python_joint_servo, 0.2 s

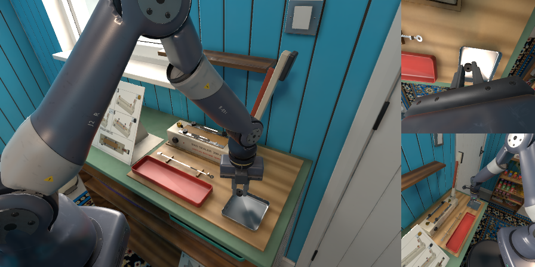R joints 61 52 91 0 37 -53, 275 -390 63, 0 0 -100, -14 -99 0, 19. Torso joints 584. Base. Camera -168 -311 600, 81 4 -59, 1 -100 -6
arm.servo_j([1.067, 0.903, 1.592, -0.001, 0.649, -0.927])
arm.gripper.move(0.019)
torso.move(0.584)
base.move(0.000, 0.000, 0.000)

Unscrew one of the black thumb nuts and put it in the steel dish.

arm.servo_j([1.149, 0.939, 1.563, 0.004, 0.640, -0.692])
arm.gripper.move(0.015)
